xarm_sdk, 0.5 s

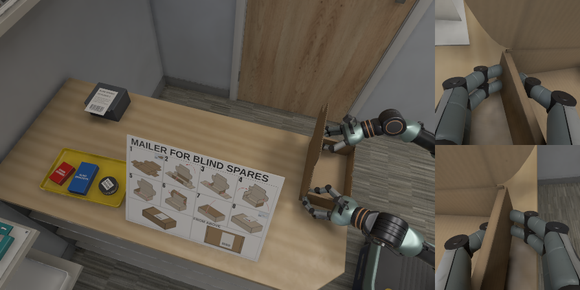R 715 -83 27, 76 37 -53, 33 -93 -17, 5, tips 0 -12 144, 12 10 145, -12 10 144. L 688 137 39, 83 -25 -50, -18 -96 19, 16, tips 0 19 145, 12 -14 145, -12 -14 145. Base. Camera 806 590 905, 22 -49 -84, -90 -43 1
right.set_servo_cartesian([714.8, -82.9, 27.3, -162.1, -55.9, 4.6])
right.set_gripper_position(33)
right.move_thumb(0.0, -11.7, 143.6)
right.move_index(11.5, 10.4, 144.9)
right.move_middle(-11.5, 10.3, 143.9)
left.set_servo_cartesian([688.0, 137.3, 38.6, 159.1, -57.9, 7.2])
left.set_gripper_position(109)
left.move_thumb(0.0, 19.2, 144.5)
left.move_index(11.5, -14.2, 145.1)
left.move_middle(-11.5, -13.9, 145.1)
base.move(0.0, 0.0, 0.0)

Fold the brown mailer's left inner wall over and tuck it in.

right.set_servo_cartesian([713.2, -83.1, 21.8, -160.9, -60.1, 4.6])
right.set_gripper_position(0)
right.move_thumb(0.0, 5.1, 135.4)
right.move_index(11.5, -1.7, 139.7)
right.move_middle(-11.5, -3.8, 138.3)
left.set_servo_cartesian([688.6, 141.5, 37.5, 159.2, -57.8, 7.0])
left.set_gripper_position(5)
left.move_thumb(0.0, -1.7, 135.2)
left.move_index(11.5, -0.7, 139.8)
left.move_middle(-11.5, -0.5, 139.7)
